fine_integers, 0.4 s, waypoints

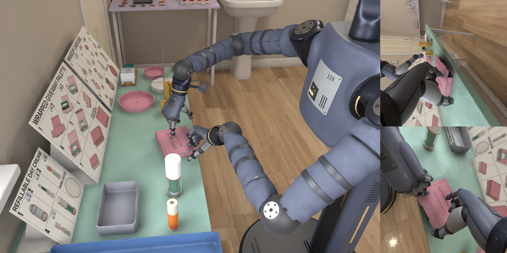R 487 -263 76, -28 -23 -93, 71 61 -36, 60, tips 16 -2 124, 15 102 125, 6 44 75, -10 40 66, -21 39 59. L 466 -153 38, 67 -5 -74, 8 100 1, 40, tips 15 -10 126, 13 -87 127, 6 -44 71, -10 -40 63, -21 -39 57. Base. Camera 560 718 778, -9 -81 -58, -99 11 0
48715,-26334,7572,-12322,-26730,4981,5965,1639,-191,12382,1469,10173,12463,604,4375,7458,-1001,4038,6640,-2100,3909,5927,46610,-15350,3764,1013,24016,-257,4049,1488,-1006,12640,1311,-8745,12692,594,-4365,7111,-967,-3984,6322,-2095,-3948,5673,0,0,0

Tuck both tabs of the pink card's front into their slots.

54960,-21315,6115,-12281,-26734,4960,6074,1539,-491,12482,1496,9894,12570,604,4375,7466,-1007,4048,6659,-2113,3901,5932,47411,-15041,3454,2374,25055,-539,6341,1493,509,12419,1614,-10283,12389,593,-4366,7382,-965,-3977,6616,-2139,-3948,5954,0,0,12
